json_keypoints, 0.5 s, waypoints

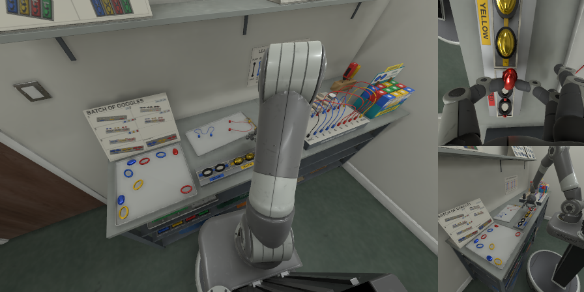R 491 -221 890, 6 1 -100, 99 15 7, 19, tips 0 -25 158, 30 95 176, 0 17 160, -30 97 175. Base. Camera 13 139 1593, 61 -15 -78, -24 -97 0
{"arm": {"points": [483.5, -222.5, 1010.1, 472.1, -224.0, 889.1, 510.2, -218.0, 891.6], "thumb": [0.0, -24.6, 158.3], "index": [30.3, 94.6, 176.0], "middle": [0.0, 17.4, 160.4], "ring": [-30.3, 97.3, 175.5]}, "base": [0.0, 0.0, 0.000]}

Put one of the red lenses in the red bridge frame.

{"arm": {"points": [480.6, -268.6, 994.0, 477.2, -270.2, 873.5, 500.4, -264.0, 875.1], "thumb": [0.0, -19.3, 155.7], "index": [30.3, 94.9, 175.6], "middle": [0.0, 9.5, 156.8], "ring": [-30.3, 94.1, 176.4]}, "base": [0.0, 0.0, 0.001]}
